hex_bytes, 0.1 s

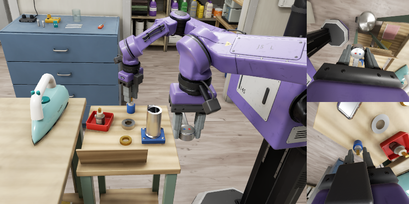R -62 552 888, 0 100 1, -60 0 -80, 30. L 101 394 488, 0 100 0, -100 0 -8, 41. Base. Camera 623, 3 54 84, 100 -5 0

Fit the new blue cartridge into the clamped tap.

800800800800800800AEE800800800800800800ACA800800800
